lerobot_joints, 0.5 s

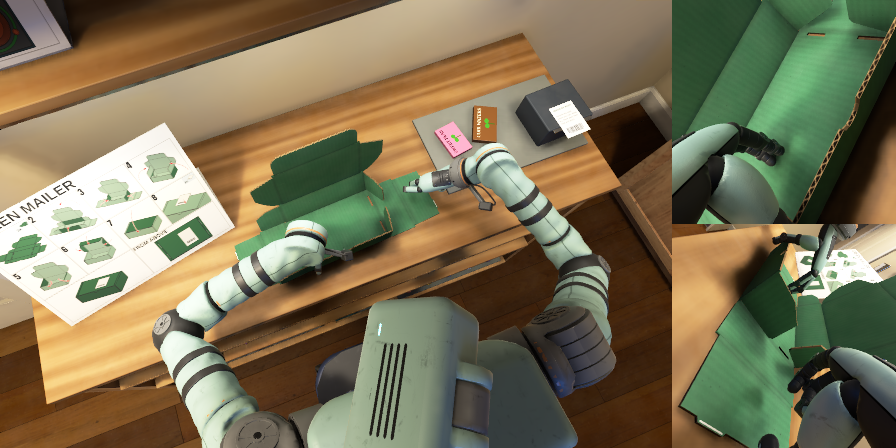R joints 22 44 -6 110 100 -84 -30, 471 -226 846, 28 8 -96, 22 96 15, 28, tips 13 11 90, 13 67 91, 5 37 63. L joints 60 37 -55 118 90 -121 107, 406 57 850, -33 9 -94, -91 23 34, 81, tips 14 6 103, 18 -89 104, 3 -88 105. Torso joints 214. Base. Camera 132 82 1826, 32 -9 -94, -34 -94 -3
{"right_j1.pos": 21.5, "right_j2.pos": 44.2, "right_j3.pos": -6.4, "right_j4.pos": 110.5, "right_j5.pos": 99.6, "right_j6.pos": -84.2, "right_j7.pos": -29.6, "right_grip.pos": 35, "right_thumb_x.pos": 13.0, "right_thumb_y.pos": 11.3, "right_thumb_z.pos": 90.5, "right_index_x.pos": 13.1, "right_index_y.pos": 67.3, "right_index_z.pos": 91.1, "right_middle_x.pos": 5.3, "right_middle_y.pos": 36.6, "right_middle_z.pos": 62.9, "left_j1.pos": 59.9, "left_j2.pos": 36.6, "left_j3.pos": -55.0, "left_j4.pos": 117.6, "left_j5.pos": 90.3, "left_j6.pos": -121.1, "left_j7.pos": 106.6, "left_grip.pos": 100, "left_thumb_x.pos": 13.6, "left_thumb_y.pos": 6.1, "left_thumb_z.pos": 102.7, "left_index_x.pos": 18.1, "left_index_y.pos": -88.9, "left_index_z.pos": 104.2, "left_middle_x.pos": 3.3, "left_middle_y.pos": -87.9, "left_middle_z.pos": 104.7, "t1.pos": 214.0, "forward.pos": 0.0, "left.pos": 0.0, "turn_left.pos": 0.0}

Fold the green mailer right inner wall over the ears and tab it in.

{"right_j1.pos": 21.1, "right_j2.pos": 44.1, "right_j3.pos": -5.4, "right_j4.pos": 108.4, "right_j5.pos": 103.0, "right_j6.pos": -85.5, "right_j7.pos": -44.5, "right_grip.pos": 35, "right_thumb_x.pos": 12.8, "right_thumb_y.pos": 11.3, "right_thumb_z.pos": 90.6, "right_index_x.pos": 13.1, "right_index_y.pos": 67.5, "right_index_z.pos": 91.1, "right_middle_x.pos": 5.0, "right_middle_y.pos": 36.7, "right_middle_z.pos": 62.5, "left_j1.pos": 59.2, "left_j2.pos": 36.0, "left_j3.pos": -55.1, "left_j4.pos": 115.2, "left_j5.pos": 91.3, "left_j6.pos": -120.2, "left_j7.pos": 104.6, "left_grip.pos": 100, "left_thumb_x.pos": 13.7, "left_thumb_y.pos": 5.4, "left_thumb_z.pos": 103.1, "left_index_x.pos": 18.0, "left_index_y.pos": -89.3, "left_index_z.pos": 104.7, "left_middle_x.pos": 4.3, "left_middle_y.pos": -111.1, "left_middle_z.pos": 99.5, "t1.pos": 213.1, "forward.pos": 0.0, "left.pos": 0.0, "turn_left.pos": 0.0}
